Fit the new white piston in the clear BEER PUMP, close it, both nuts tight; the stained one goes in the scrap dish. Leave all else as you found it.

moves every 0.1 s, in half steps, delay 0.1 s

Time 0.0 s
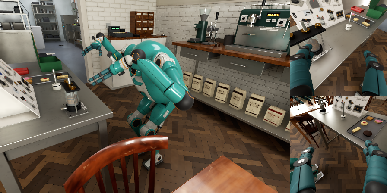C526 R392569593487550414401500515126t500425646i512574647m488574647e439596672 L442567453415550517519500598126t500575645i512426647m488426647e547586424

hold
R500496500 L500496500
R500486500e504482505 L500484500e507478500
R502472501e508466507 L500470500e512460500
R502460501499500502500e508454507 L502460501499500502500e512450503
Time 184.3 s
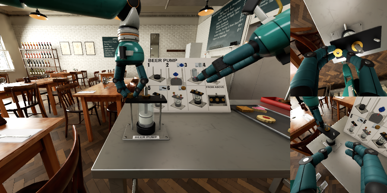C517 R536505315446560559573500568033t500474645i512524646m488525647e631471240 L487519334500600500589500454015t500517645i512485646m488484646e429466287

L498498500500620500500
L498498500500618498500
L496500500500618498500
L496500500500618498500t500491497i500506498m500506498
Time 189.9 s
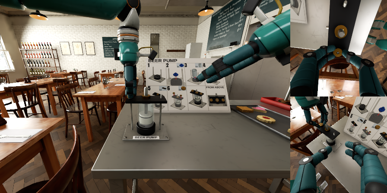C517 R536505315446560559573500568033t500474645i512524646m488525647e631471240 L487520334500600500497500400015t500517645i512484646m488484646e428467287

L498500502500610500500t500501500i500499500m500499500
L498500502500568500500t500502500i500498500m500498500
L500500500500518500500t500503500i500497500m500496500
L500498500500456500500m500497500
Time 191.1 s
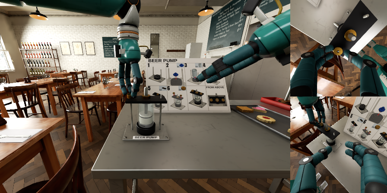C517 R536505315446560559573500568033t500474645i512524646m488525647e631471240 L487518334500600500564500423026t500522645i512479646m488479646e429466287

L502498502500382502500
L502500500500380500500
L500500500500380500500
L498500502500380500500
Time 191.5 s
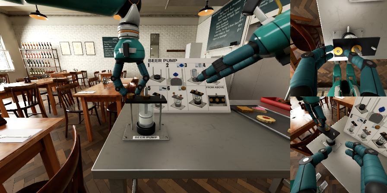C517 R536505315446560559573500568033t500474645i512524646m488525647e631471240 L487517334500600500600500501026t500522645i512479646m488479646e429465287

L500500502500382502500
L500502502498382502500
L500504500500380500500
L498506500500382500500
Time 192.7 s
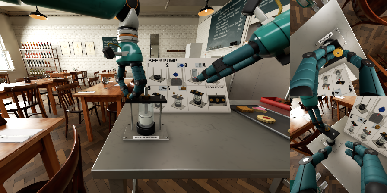C517 R536505315446560559573500568033t500474645i512524646m488525647e631471240 L486520334500600500418500557019t500519646i512482646m488482647e428465287

Lt500488495i500509497m500510496
L500500500500508500500t500491496i500506498m500507497
L500500500500550500500t500490497m500507498
L502500500500594500500i500506498
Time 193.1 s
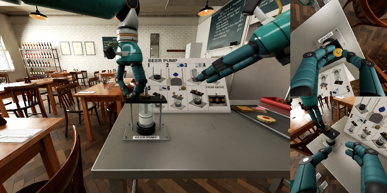C517 R536505315446560559573500568033t500474645i512524646m488525647e631471240 L486520334500600500418500557016t500517644i512484645m488484646e428465287

L502500500500614500500
L502500500500620498500t500490496i500507498m500508498
L502500498500620498500t500489496m500508497
L502500498500620500500
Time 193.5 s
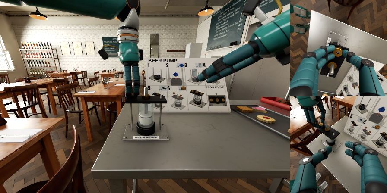C517 R536505315446560559573500568033t500474645i512524646m488525647e631471240 L486520334500600500482500598015t500516645i512484645m488484646e429465287

L502500498500620500500
L500500498500620498500
L500500498500620498500
L500500498502618498500
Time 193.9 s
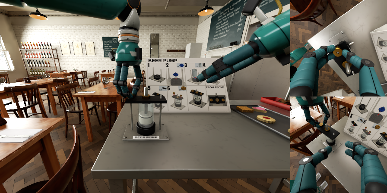C517 R536505315446560559573500568033t500474645i512524646m488525647e631471240 L487520334500600499566500575015t500517645i512484645m488484646e429466287

L500500498502618498500
L498500498500620500500
L498500498500620500500
L498500498500618498500
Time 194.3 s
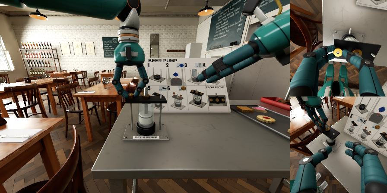C517 R536505315446560559573500568033t500474645i512524646m488525647e631471240 L487520334500600500600500496015t500517645i512484645m488484646e429466287

L498500500500620498500
L498500500500620500500
L498500500502620500500
L498500500500620498500
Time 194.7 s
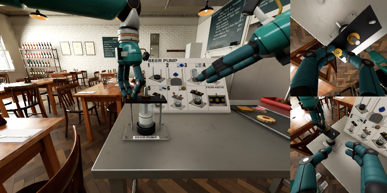C517 R536505315446560559573500568033t500474645i512524646m488525647e631471240 L487520334500600500560500420015t500517645i512484645m488484646e429466287

L498500500500618498500
L498500500500618498500t500491496i500505498m500505498
L498500502500620500500t500497499i500502500m500502500
L498500502500612500500t500501500i500499500m500499500
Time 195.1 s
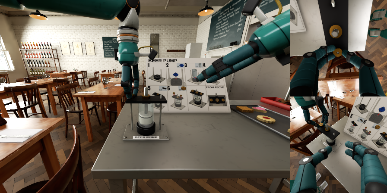C517 R536505315446560559573500568033t500474645i512524646m488525647e631471240 L486520334500600500476500403015t500517645i512484646m488484646e428467287

L500500502500570500500t500502500i500498500m500498500
L500500500500518500500t500503500i500497500m500497500
L500500500500454500500
L500498500500406500500i500499500
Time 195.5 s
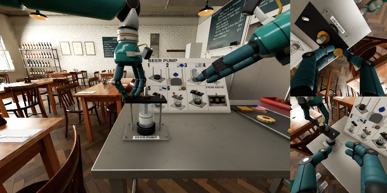C517 R536505315446560559573500568033t500474645i512524646m488525647e631471240 L486520334500600500431500428020t500519645i512482646m488482646e428467287

L502496500500384500500t500502500i500499500m500498500
L502492500500382502500i500499500
L502492500500382502500i500498500
L502494500500380500500m500499500
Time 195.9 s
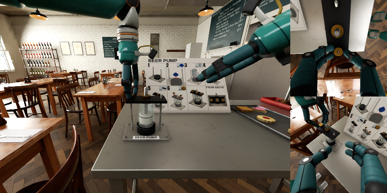C517 R536505315446560559573500568033t500474645i512524646m488525647e631471240 L486519334500600500502500400024t500522645i512480646m488480646e428466287

L502496500500380500500
L500496500500382500500
L500498500500382502500i500500501
L500500502500380502500
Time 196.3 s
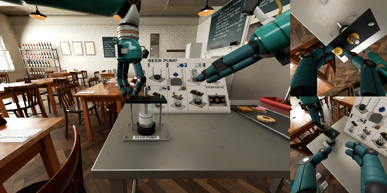C517 R536505315446560559573500568033t500474645i512524646m488525647e631471240 L487518334500600500579500438026t500522645i512479646m488479646e429465287

L500500502500380500500
L500500502500380500500
L500500500500382500500
L500500500500382500500
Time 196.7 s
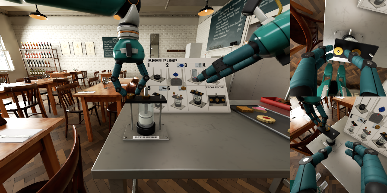C517 R536505315446560559573500568033t500474645i512524646m488525647e631471240 L487518334500600500597500523026t500522645i512479647m488479646e429465287

L500502500498382502500
L500504502498382502500
L500506500500380500500
L498506500500380500500
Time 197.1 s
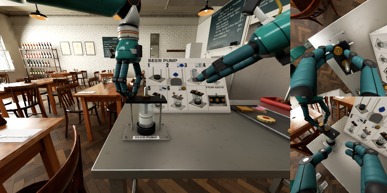C517 R536505315446560559573500568033t500474645i512524646m488525647e631471240 L487518334500600500544501590026t500522645i512479647m488479646e429464287

L498508500500380502500
L498506500500380502500t500496500i500505499m500503500
L500504500500382502500i500506499m500504500
L498500500500390500500t500496500i500505500
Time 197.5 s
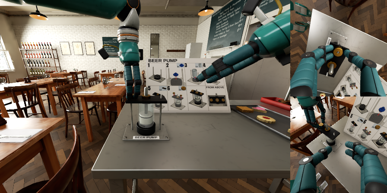C517 R536505315446560559573500568033t500474645i512524646m488525647e631471240 L486519334500600500457500590025t500522645i512479647m488479646e429464287

L498500498500430500500t500500501i500500501m500499500
Lt500496498i500502499m500502499
Lt500491496i500506497m500506498
Lt500490496i500507497m500507498
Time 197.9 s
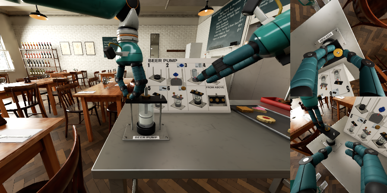C517 R536505315446560559573500568033t500474645i512524646m488525647e631471240 L486520334500600500417500556019t500519646i512483647m488481646e428464287

L502500500500508500500t500490497i500507498m500508498
L502498500500548500500t500490497
L502498502500594498500i500507498
L502500502500616498500t500489496i500508498m500508498
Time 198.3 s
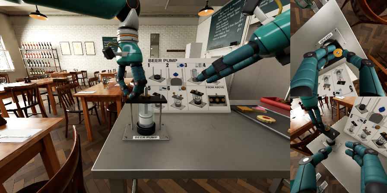C517 R536505315446560559573500568033t500474645i512524646m488525647e631471240 L486520334500600500426500568016t500517645i512484646m488483646e429464287

L502500500500620500500t500488495i500509497m500509497
L502500500500620500500
L502500498500620498500
L502500498500618498500
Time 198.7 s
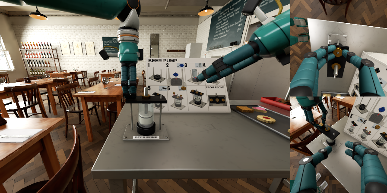C517 R536505315446560559573500568033t500474645i512524646m488525647e631471240 L486520334500600500505500600015t500517645i512485646m488483646e429465287

L502500498500618500500
L502500498500618500500
L500500498500620498500
L500500498500620498500
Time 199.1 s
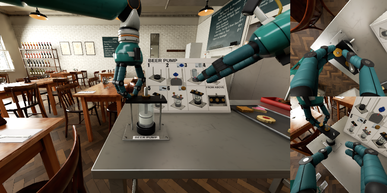C517 R536505315446560559573500568033t500474645i512524646m488525647e631471240 L487520334499600500581501559015t500517645i512485646m488484646e429465287

L500500498502620498500
L498500498502618498500
L498500498500618500500
L498500498500620500500
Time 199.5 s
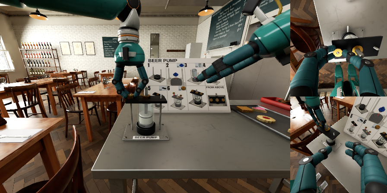C517 R536505315446560559573500568033t500474645i512524646m488525647e631471240 L487520334500600500597500474015t500517645i512485646m488484646e429466287

L498500498500618498500
L496500500500618498500
L496500500500618500500
L496500500500620500500
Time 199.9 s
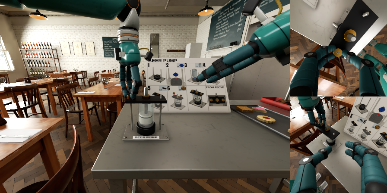C517 R536505315446560559573500568033t500474645i512524646m488525647e631471240 L487520334500600500541500409015t500517645i512485646m488484646e428466287

L496500500500620498500t500491497i500506498m500506498
L496500502500620498500t500497499i500502499m500502499
L498500502500610500500t500501500i500499500m500499500
L498500502500568500500t500502500i500498500m500498500
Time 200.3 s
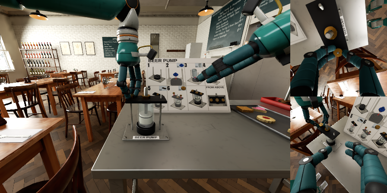C517 R536505315446560559573500568033t500474645i512524646m488525647e631471240 L486520334500600500454500411016t500517645i512484646m488484646e428467287

L500500500500518500500t500503500i500497500m500497500
L500500500500454500500m500497500
L500498500500406502500m500498500
L502494500500386502500t500501500i500498500
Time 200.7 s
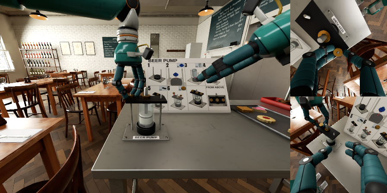C517 R536505315446560559573500568033t500474645i512524646m488525647e631471240 L486520334500600500441500419022t500520645i512481646m488481646e428467287

L502492498500382500500t500501500i500498500m500499500
L502494500500380500500t500502500
L502494502500380500500
L502496500500380502500i500499500
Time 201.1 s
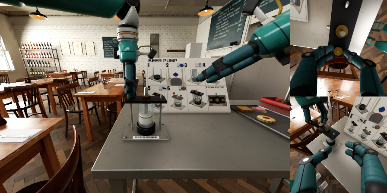C517 R536505315446560559573500568033t500474645i512524646m488525647e631471240 L486519334500600500524500403025t500521645i512479646m488480646e428466287

L500496500500382502500m500499500
L500498500500382500500
L500498502500380500500
L500500502500382500500
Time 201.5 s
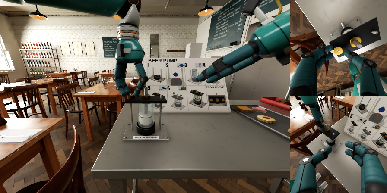C517 R536505315446560559573500568033t500474645i512524646m488525647e631471240 L487518334500600500591500458026t500523645i512479646m488479646e429465287

L502500502500382502500
L500500500500380502500
L500500500500380500500
L498502502500382500500
